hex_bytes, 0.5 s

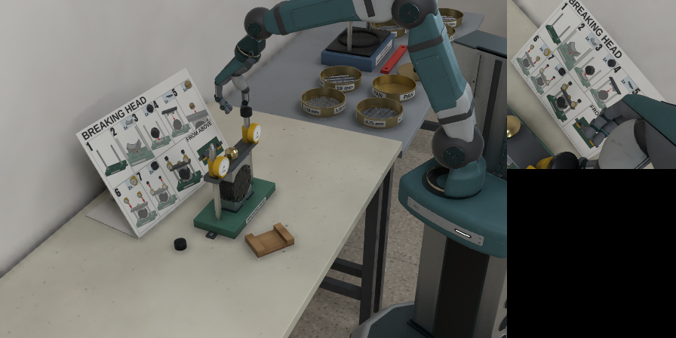R -81 767 1433, 19 98 -8, -90 20 38, 28, tips 12 31 122, 21 74 126, 4 75 125. Base. Camera 1013, -3 56 83, 100 5 0

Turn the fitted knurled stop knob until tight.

97D79581A8017DB74985E82F7A780F8008008008008008007FF800801
